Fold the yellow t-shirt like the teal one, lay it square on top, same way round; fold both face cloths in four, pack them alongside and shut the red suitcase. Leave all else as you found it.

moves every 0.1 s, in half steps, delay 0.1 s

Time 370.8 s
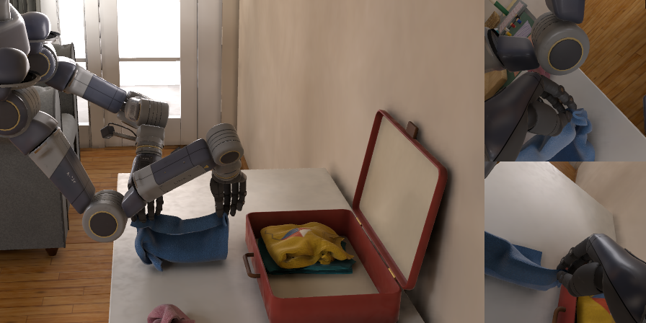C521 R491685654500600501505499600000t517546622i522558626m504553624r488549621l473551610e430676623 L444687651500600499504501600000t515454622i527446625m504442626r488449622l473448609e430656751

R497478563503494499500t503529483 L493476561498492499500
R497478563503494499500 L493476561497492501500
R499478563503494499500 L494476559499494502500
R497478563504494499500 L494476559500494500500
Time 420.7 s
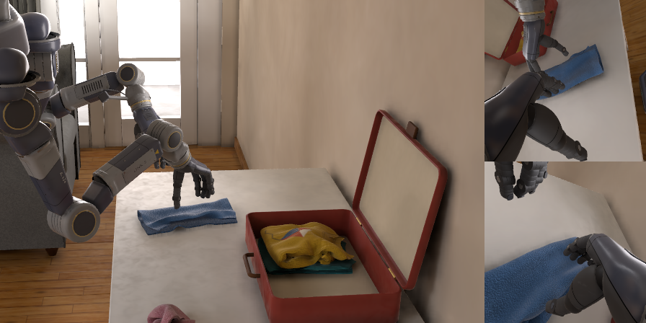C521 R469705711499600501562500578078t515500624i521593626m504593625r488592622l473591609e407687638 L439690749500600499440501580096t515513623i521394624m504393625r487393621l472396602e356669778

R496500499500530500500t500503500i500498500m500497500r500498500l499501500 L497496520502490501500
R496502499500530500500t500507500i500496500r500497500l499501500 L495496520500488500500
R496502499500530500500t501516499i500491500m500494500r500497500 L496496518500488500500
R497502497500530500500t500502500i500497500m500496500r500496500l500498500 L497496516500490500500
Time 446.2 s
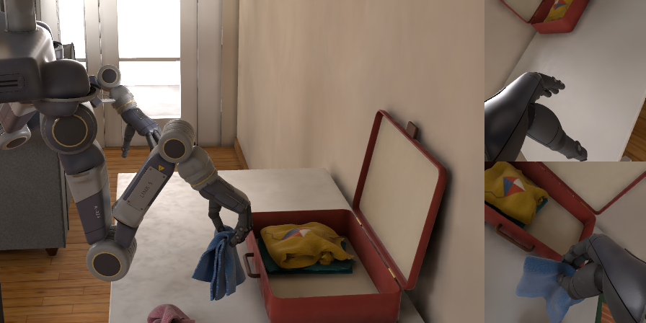C521 R494678601494600500599506511004t517542622i522562626m503561626r487555622l473555609e434690604 L435689745500600500412500548096t515513623i521394624m504393625r487393621l472396602e346668740

hold
hold
hold
hold
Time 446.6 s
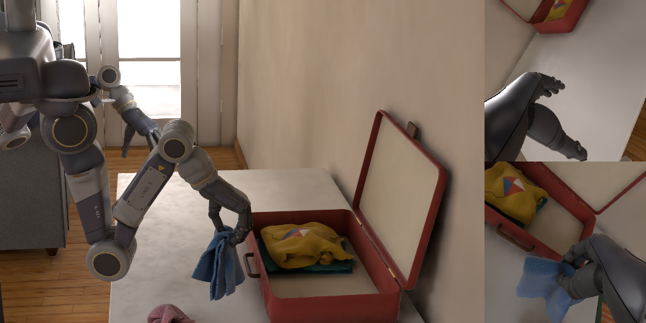C521 R494678601494600500599506511004t517542622i522562626m503561626r487555622l473555609e434690604 L435689745500600500412500548096t515513623i521394624m504393625r487393621l472396602e346668740

hold
hold
hold
hold
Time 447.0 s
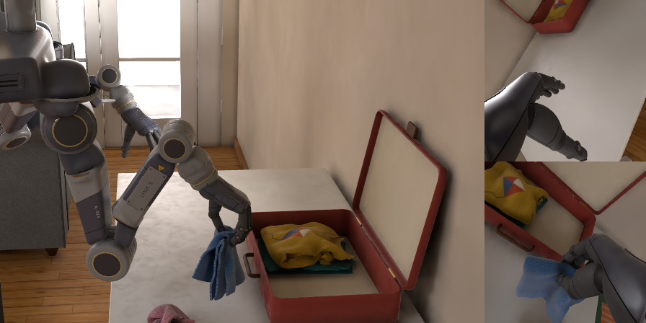C521 R494678601494600500599506511004t517542622i522562626m503561626r487555622l473555609e434690604 L435689745500600500412500548096t515513623i521394624m504393625r487393621l472396602e346668740

hold
hold
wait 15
R504500499
R510504501
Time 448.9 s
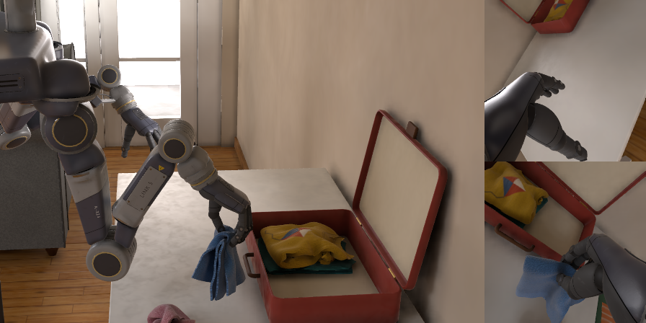C521 R495678601494600500599506511004t517542622i522562626m503561626r487555622l473555609e434690604 L435689745500600500412500548096t515513623i521394624m504393625r487393621l472396602e346668740

R518506502499500502500
R525508502
R530510504499500502500
R534512506499500504500
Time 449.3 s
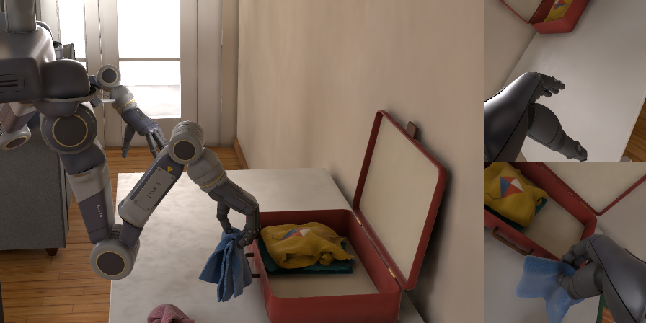C521 R500680602492600499599508511004t517542622i522562626m503561626r487555622l473555609e437689605 L435689745500600500412500548096t515513623i521394624m504393625r487393621l472396602e346668740

R536512506
R537510504501500503500
R535510504501500504500
R535512504499502504500
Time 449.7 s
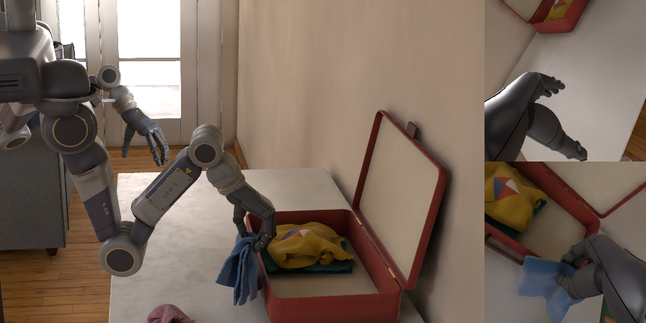C521 R508682603489599499599511512005t517542622i522562626m503561626r487555622l473555609e442688606 L435689745500600500412500548096t515513623i521394624m504393625r487393621l472396602e346668740

R535512504499502504500
R537510504501500504500
R535512502501500504500
R535512502498500506500
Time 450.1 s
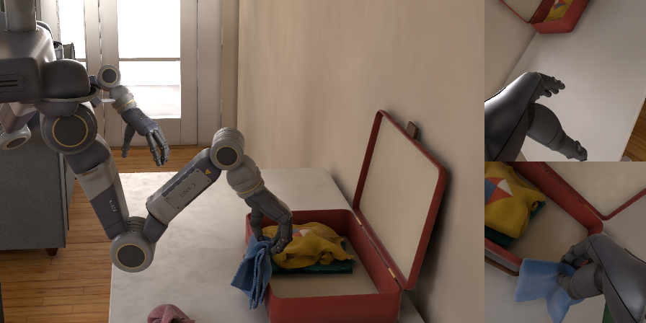C521 R515685604486599499598514511005t517542622i522562626m503561626r487555622l473555609e445686607 L435689745500600500412500548096t515513623i521394624m504393625r487393621l472396602e346668740

R535512502498500506500
R535512504501500504500
R535514504500500506500
R535516502498500506500
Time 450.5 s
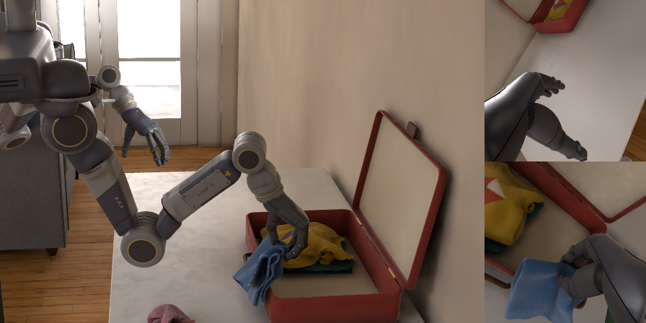C521 R524688605480598498597520511005t517541622i522561626m503560626r487555622l473555609e452683608 L435689745500600500412500548096t515513623i521394624m504393625r487393621l472396602e346668740

R535516502498500506500t503531483
R535516504500500506500
R533518503500500506500
R529522502500502506500
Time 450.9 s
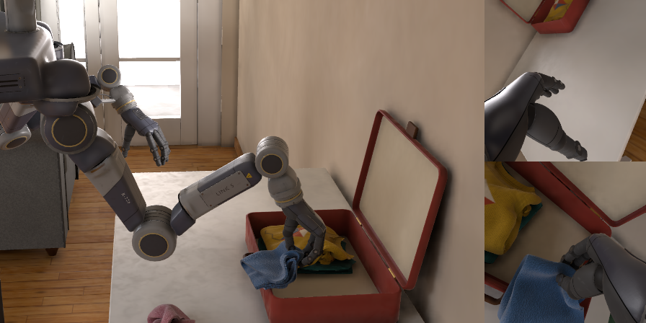C521 R532692606474597497596526511005t517541623i522561626m503560626r487555622l473555609e458679608 L435689745500600500412500548096t515513623i521394624m504393625r487393621l472396602e346668740

R529524502499502504500
R527524503499500504500
R525526502500500506500i498478491
R525528502500500506500
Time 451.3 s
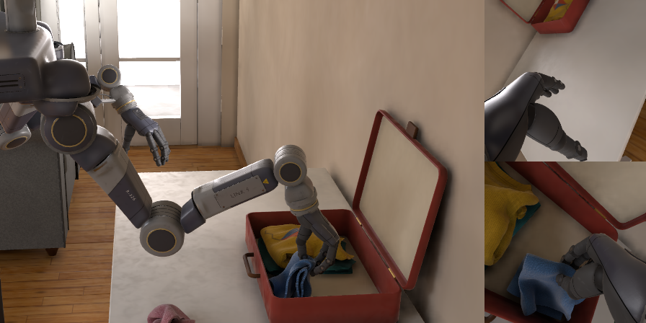C521 R537697607471596497595529510004t517541623i522561626m503560626r487555622l473555609e461678609 L435689745500600500412500548096t515513623i521394624m504393625r487393621l472396602e346668740

R527528503500500506500
R527528503500500506500l500499500
R527526501499500508500
R529526502497500508500
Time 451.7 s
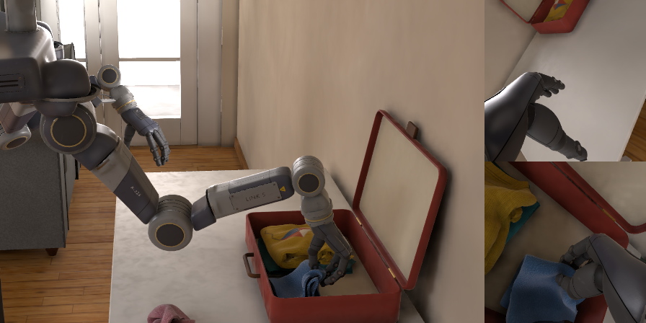C521 R544705607464593496593536510004t517541623i523560626m503560626r487554622l473555609e467673608 L435689745500600500412500548096t515513623i521394624m504393625r487393621l472396602e346668740

R531522502497500508500
R531520502499500510500m502488495
R529514502499500508500
R527510503500500506500
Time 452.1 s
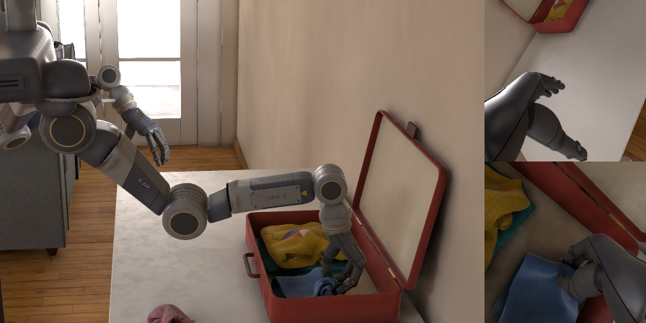C521 R550709608458591495590543510004t518540623i523560626m504560626r487554622l473554609e472667608 L435689745500600500412500548096t515513623i521394624m504393625r487393621l472396602e346668740

R520504503501500504500
R515502501499500504500
hold
hold
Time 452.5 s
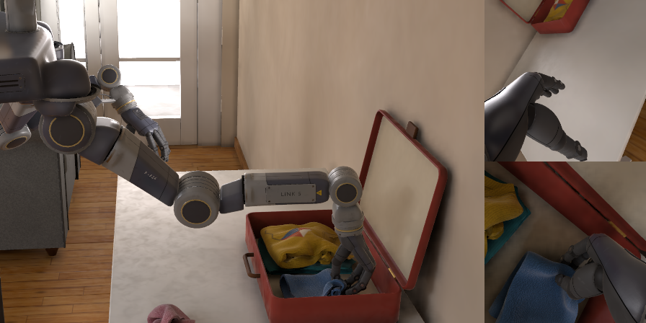C521 R555710609454589494588546510004t518540623i524560626m504560626r487554622l473554609e478660607 L435689745500600500412500548096t515513623i521394624m504393625r487393621l472396602e346668740

R498498499
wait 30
Rt502530485i496480492
Rt500517493i497487495m500492497r501501500l500502500
R498500499t498500500i498497499m500499499r501505500l500507500
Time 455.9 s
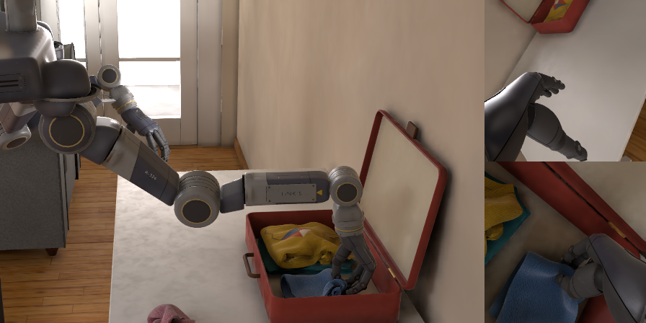C521 R555710609455589494588546510005t517540623i521560626m504559626r487554622l473554609e478660607 L435689745500600500412500548096t515513623i521394624m504393625r487393621l472396602e346668740

Rt498494501i500500499m500501499r500506500
Rt498493501r500506500l500506500
Rr500503500
Rt498493500i500502500m500503500r500504500l500504500
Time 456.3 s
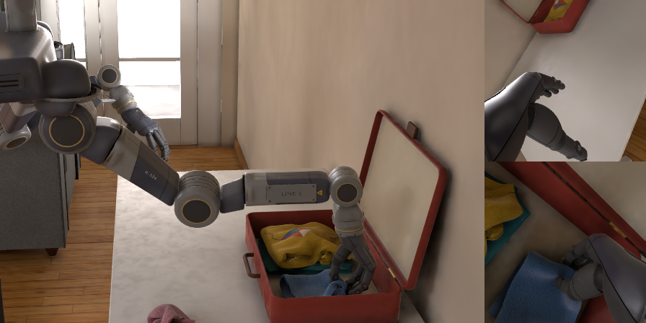C521 R555710609454589494588546510011t516535624i521561625m504561625r487560622l473561609e478660607 L435689745500600500412500548096t515513623i521394624m504393625r487393621l472396602e346668740

Rr500502500
R499500497t499494500i500504500m500504500r500504500l500505500
Rt500498500m500503500r500503500
Rt501500500
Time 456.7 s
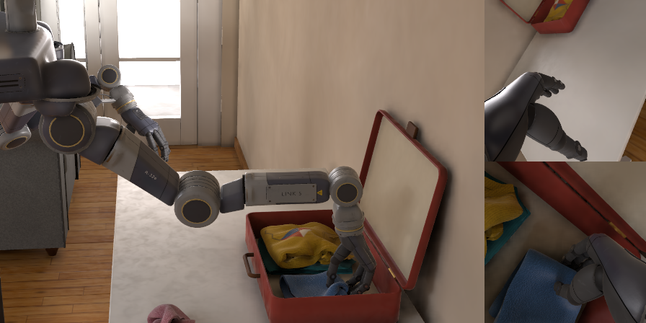C521 R555710609454589494588546510022t514527624i521564625m504564625r488564622l473566609e478660607 L435689745500600500412500548096t515513623i521394624m504393625r487393621l472396602e346668740

R498498499
Rt501498500i500503500m500503500r500503500l500503500
hold
Rt500498500
hold
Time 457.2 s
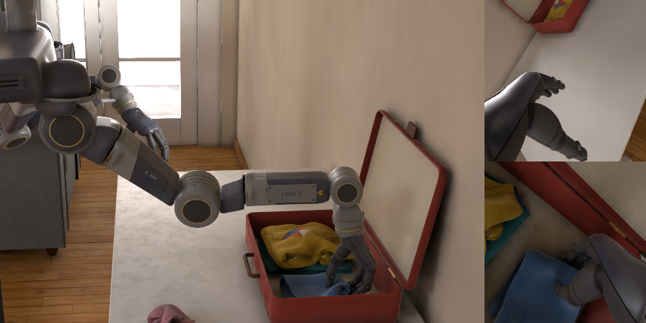C521 R555710609454589494588546510027t515526624i521568625m504568625r487568622l473570609e478660607 L435689745500600500412500548096t515513623i521394624m504393625r487393621l472396602e346668740

Rt500497500i500503500m500503500r500503500l500503500
hold
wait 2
Rt500497500i500503500m500503500r500503500l500503500
hold
